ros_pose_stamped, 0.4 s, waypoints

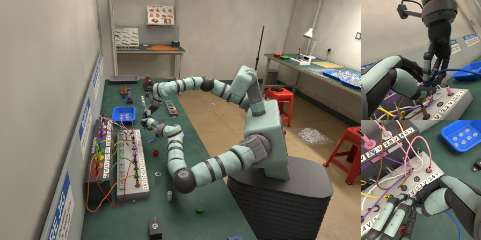R 691 78 133, -16 70 -69, 69 -42 -59, 6, tips 13 30 105, 20 47 106, 6 49 105. L 685 92 133, 67 -42 -61, -70 -8 -71, 22, tips 12 -22 105, 21 -57 105, 5 -56 105. Base. Camera 207 1131 747, 24 -86 -45, -95 -30 5
right_pose: {position: {x: 0.6909, y: 0.0781, z: 0.1328}, orientation: {x: -0.840, y: -0.375, z: -0.074, w: 0.384}}
right_gripper: {position: 0.0057}
right_thumb: {thumb_x: 0.0128, thumb_y: 0.0297, thumb_z: 0.1046}
right_index: {index_x: 0.0200, index_y: 0.0470, index_z: 0.1057}
right_middle: {middle_x: 0.0056, middle_y: 0.0489, middle_z: 0.1050}
left_pose: {position: {x: 0.6851, y: 0.0922, z: 0.1332}, orientation: {x: -0.599, y: 0.669, z: -0.423, w: 0.121}}
left_gripper: {position: 0.0216}
left_thumb: {thumb_x: 0.0125, thumb_y: -0.0219, thumb_z: 0.1048}
left_index: {index_x: 0.0205, index_y: -0.0566, index_z: 0.1055}
left_middle: {middle_x: 0.0048, middle_y: -0.0557, middle_z: 0.1053}
base: {forward: 0.0000, left: 0.0000, turn_left: 0.000}

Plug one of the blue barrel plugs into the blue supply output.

right_pose: {position: {x: 0.6792, y: 0.0724, z: 0.1341}, orientation: {x: -0.832, y: -0.407, z: -0.074, w: 0.370}}
right_gripper: {position: 0.0000}
right_thumb: {thumb_x: 0.0137, thumb_y: 0.0390, thumb_z: 0.1015}
right_index: {index_x: 0.0188, index_y: 0.0410, index_z: 0.1037}
right_middle: {middle_x: 0.0052, middle_y: 0.0444, middle_z: 0.1032}
left_pose: {position: {x: 0.6641, y: 0.1038, z: 0.1504}, orientation: {x: -0.596, y: 0.687, z: -0.400, w: 0.114}}
left_gripper: {position: 0.0217}
left_thumb: {thumb_x: 0.0127, thumb_y: -0.0221, thumb_z: 0.1048}
left_index: {index_x: 0.0205, index_y: -0.0567, index_z: 0.1054}
left_middle: {middle_x: 0.0048, middle_y: -0.0558, middle_z: 0.1052}
base: {forward: 0.0000, left: -0.0001, turn_left: 0.000}
